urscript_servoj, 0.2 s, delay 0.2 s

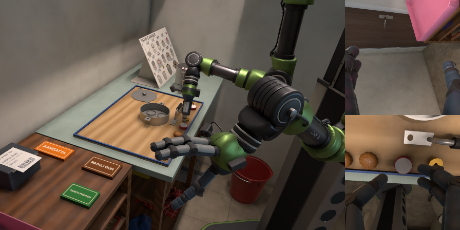R joints 37 -13 106 39 -103 79, 346 -335 75, 0 0 -100, -35 -94 0, 46, tips 0 -32 145, 12 31 146, -12 31 146. L joints 11 -6 129 0 -92 0, 565 317 324, 92 18 -34, -33 -6 -94, 126, tips 0 75 145, 12 -74 147, -12 -74 147. Torso joints 749. Base. Camera 672 670 663, -22 -84 -49, -97 19 12
servoj([0.6445, -0.2196, 1.8487, 0.6861, -1.7962, 1.3819]) # right
rq_move(162) # right
set_thumb([0.000, -0.032, 0.145]) # right
set_index([0.012, 0.031, 0.146]) # right
set_middle([-0.012, 0.031, 0.146]) # right
servoj([0.1959, -0.1063, 2.2458, -0.0021, -1.6091, -0.0002]) # left
rq_move(0) # left
set_thumb([0.000, 0.075, 0.145]) # left
set_index([0.012, -0.074, 0.147]) # left
set_middle([-0.012, -0.074, 0.147]) # left
set_torso([0.749])
set_base([0.000, 0.000, 0.0000])

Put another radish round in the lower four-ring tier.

servoj([0.6446, -0.2073, 1.7864, 0.6755, -1.7700, 1.3484]) # right
set_base([0.000, 0.000, 0.0002])
